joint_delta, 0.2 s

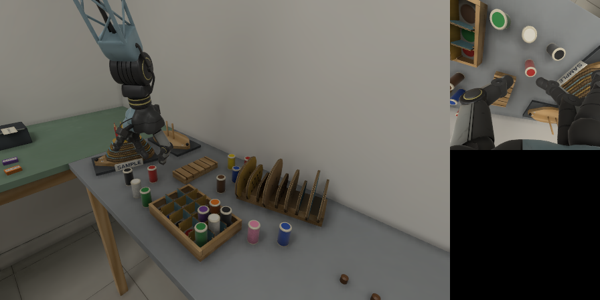R joints -14 43 7 108 -11 22 -73, 694 227 109, 13 6 -99, -19 98 3, 46, tips 0 -36 175, 30 124 157, 0 33 178, -30 125 157. Torso joints 584. Base. Camera 291 -358 477, 72 53 -45, 60 -80 2

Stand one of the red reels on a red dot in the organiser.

R461515471496507477548499t500500500i500500501m500501500r500500500 B500500500
